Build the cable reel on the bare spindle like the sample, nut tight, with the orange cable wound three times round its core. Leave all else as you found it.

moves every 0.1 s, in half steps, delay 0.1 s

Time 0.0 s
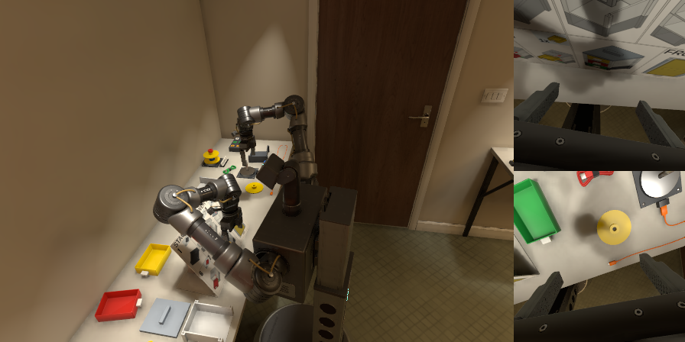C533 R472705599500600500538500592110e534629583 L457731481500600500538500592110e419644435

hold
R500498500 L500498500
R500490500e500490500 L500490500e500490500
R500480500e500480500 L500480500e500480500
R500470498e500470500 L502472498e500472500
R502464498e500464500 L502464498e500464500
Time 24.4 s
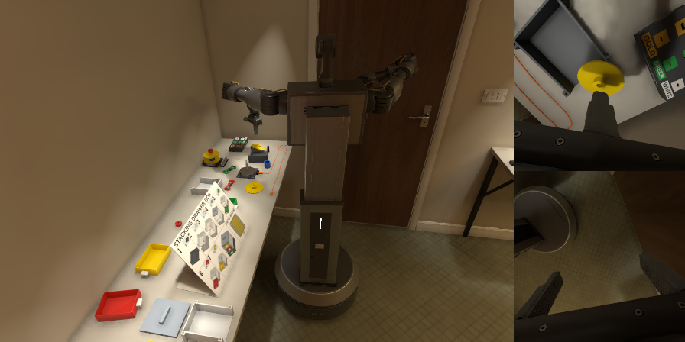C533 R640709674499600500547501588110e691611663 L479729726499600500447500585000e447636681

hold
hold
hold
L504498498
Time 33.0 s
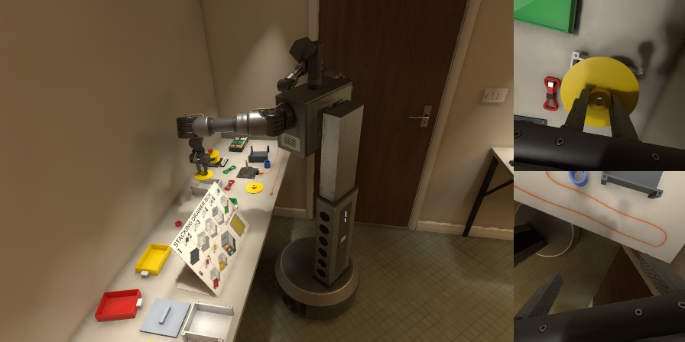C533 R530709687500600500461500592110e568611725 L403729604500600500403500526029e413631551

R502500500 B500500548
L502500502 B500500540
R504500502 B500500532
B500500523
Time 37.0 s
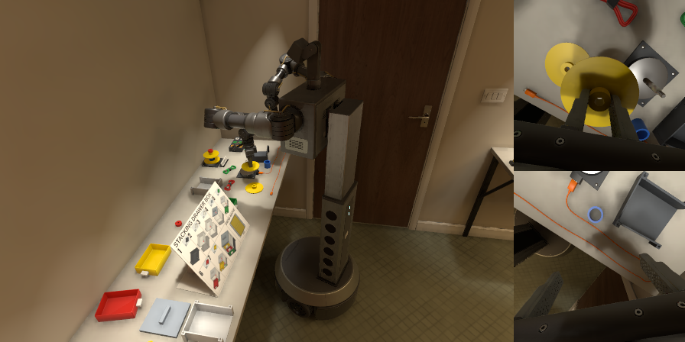C533 R510709678500600500443500582110e539611723 L471733632500600499483501599029e437636590

L470504592
L476502576
L482504554
L488510534
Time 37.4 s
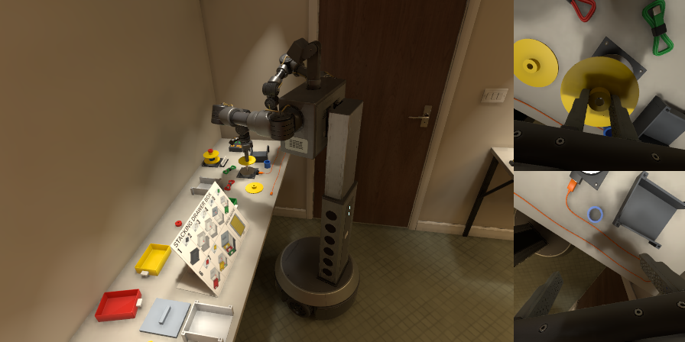C533 R510709678500600500443500582110e539611723 L465734650500600499483501599029e446637600

L494516518
L498522508
L500524502
L500524498
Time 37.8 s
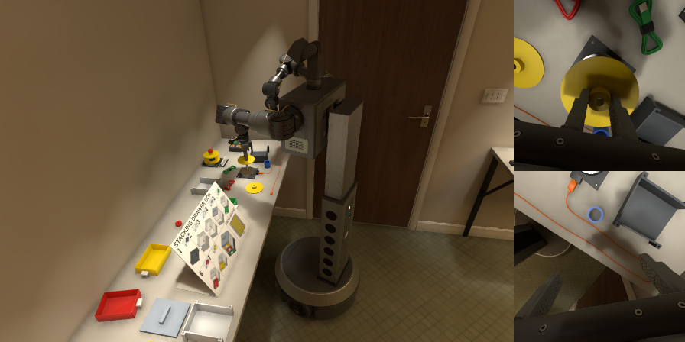C533 R510709678500600500443500582110e539611723 L463737655500600500483500599029e449639603

L500528498
L500532500
L498540502
L498554504
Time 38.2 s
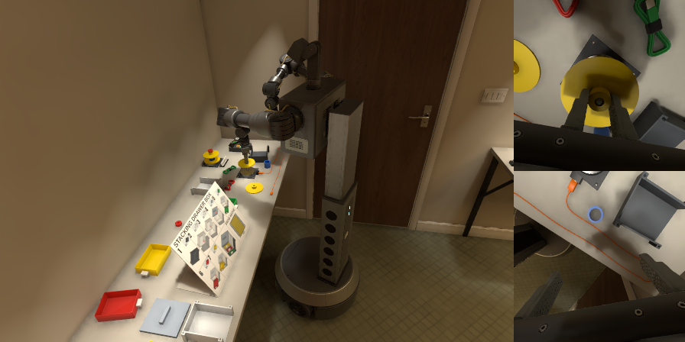C533 R510709678500600500443500582110e539611723 L464743654500600499483501599029e451643604

L498558504
L498548504
L498536504
L498526504
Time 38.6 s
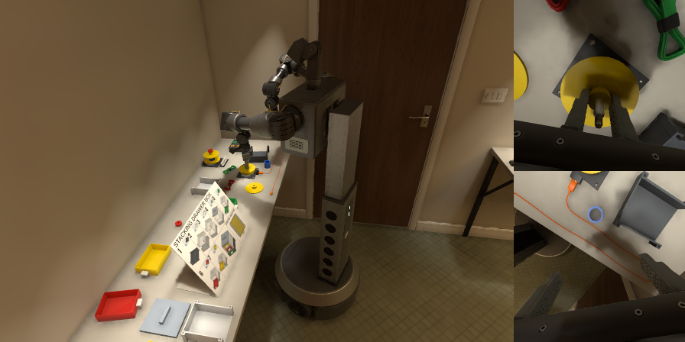C533 R510709678500600500443500582110e539611723 L464753654500600499483501599029e454651605

L498516504
L498508502
hold
hold
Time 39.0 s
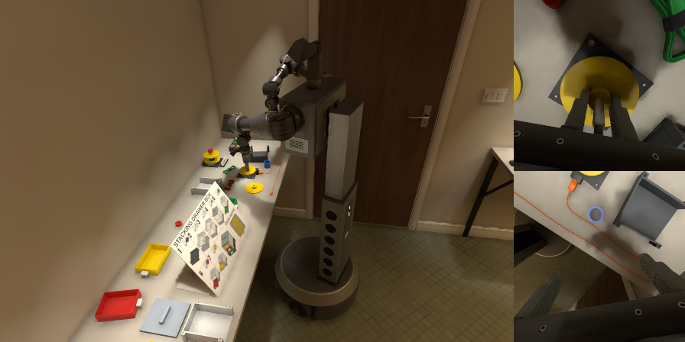C533 R510709678500600500443500582110e539611723 L464756654500600499483501599029e455653605

hold
L498490504
L498472504
L498454504
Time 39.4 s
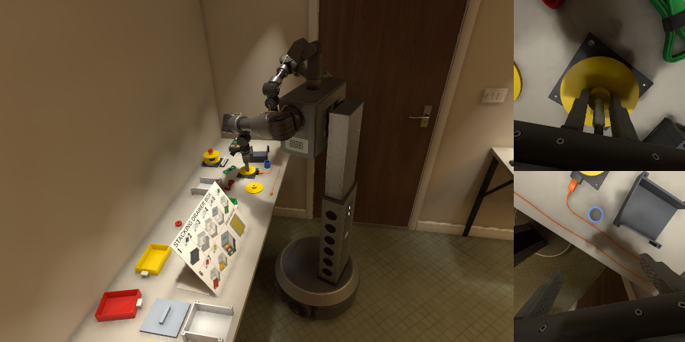C533 R510709678500600500443500582110e539611723 L464756654500600499483501599029e455652605

L498446504
L498442504
L498442504
L498444504
